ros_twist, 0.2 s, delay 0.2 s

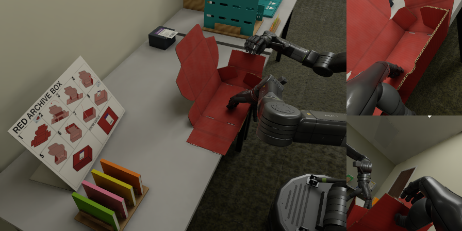R 554 -217 912, 13 92 -36, 5 36 93, 36, tips 16 21 124, 21 72 126, 4 73 126, -13 73 122, -27 75 109. L 497 44 798, -2 3 -100, -90 43 3, 96, tips 15 12 123, 21 -106 124, 4 -107 125, -12 -107 122, -28 -105 102. Base. Camera 327 964 1647, 35 -63 -69, -89 -46 -3

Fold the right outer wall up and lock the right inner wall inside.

right_twist: {linear: {x: 0.015, y: 0.105, z: 0.043}, angular: {x: 0.17, y: -0.01, z: 0.21}}
right_gripper: {position: 0.035}
right_thumb: {thumb_x: 0.000, thumb_y: 0.000, thumb_z: 0.000}
right_index: {index_x: 0.000, index_y: 0.000, index_z: 0.000}
right_middle: {middle_x: 0.000, middle_y: 0.000, middle_z: 0.000}
right_ring: {ring_x: 0.000, ring_y: 0.000, ring_z: 0.000}
right_little: {little_x: 0.000, little_y: 0.000, little_z: 0.000}
left_twist: {linear: {x: 0.015, y: 0.020, z: 0.013}, angular: {x: 0.10, y: 0.21, z: -0.43}}
left_gripper: {position: 0.096}
left_thumb: {thumb_x: 0.000, thumb_y: 0.000, thumb_z: 0.000}
left_index: {index_x: 0.000, index_y: 0.000, index_z: 0.000}
left_middle: {middle_x: 0.000, middle_y: 0.000, middle_z: 0.000}
left_ring: {ring_x: 0.000, ring_y: 0.000, ring_z: 0.000}
left_little: {little_x: 0.000, little_y: 0.000, little_z: 0.000}
cmd_vel: {linear: {x: 0.000, y: 0.000}, angular: {z: 0.00}}
